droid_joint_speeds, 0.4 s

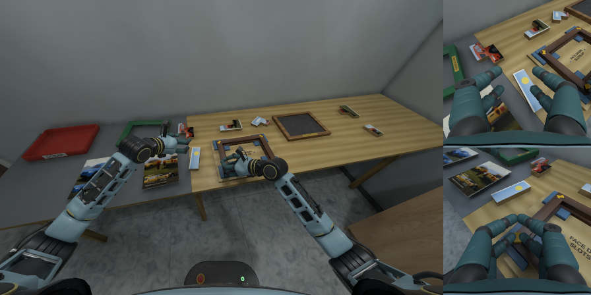R joints 11 22 -28 107 51 -52 61, 505 -17 68, 46 71 -53, 84 -55 0, 0, tips 19 -6 131, 19 7 131, -19 11 131, -19 -9 131. L joints 18 39 -23 113 38 -56 99, 578 174 132, 72 -36 -60, -45 -89 0, 47, tips 19 31 131, 19 -31 131, -19 -31 131, -19 31 132. Torso joints 693. Base. Head 0 48. Camera 132 1 592, 67 0 -74, 0 -100 0

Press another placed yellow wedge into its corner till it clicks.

[-0.01, 0.00, -0.01, -0.04, 0.01, 0.03, -0.03, 1.00, 0.000, 0.000, 0.000, 0.000, 0.000, 0.000, 0.000, 0.000, 0.000, 0.000, 0.000, 0.000, 0.00, 0.00, 0.00, 0.00, 0.00, 0.00, 0.00, 0.59, 0.000, 0.000, 0.000, 0.000, 0.000, 0.000, 0.000, 0.000, 0.000, 0.000, 0.000, 0.000, 0.000, 0.000, 0.000, 0.000, 0.00, 0.00]
